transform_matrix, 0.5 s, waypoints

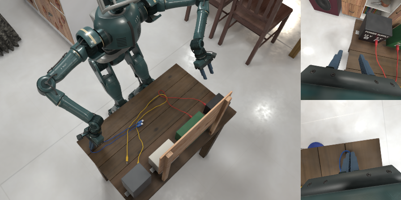R 388 -534 822, 3 -37 -93, -100 -8 0, 2. L 546 243 923, 60 0 -80, 0 -100 0, 50. Base. Camera 984 -654 2246, -36 34 -87, 69 73 0
right matrix: 0.073 -0.997 0.032 0.388 -0.924 -0.080 -0.374 -0.534 0.375 -0.003 -0.927 0.822; gripper: 0.002
left matrix: 0.804 0.001 0.595 0.546 -0.002 -1.000 0.003 0.243 0.595 -0.003 -0.804 0.923; gripper: 0.050
base: 0.000 0.000 0.000

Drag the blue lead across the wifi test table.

right matrix: 0.074 -0.997 0.033 0.389 -0.924 -0.081 -0.374 -0.550 0.376 -0.003 -0.927 0.816; gripper: 0.024
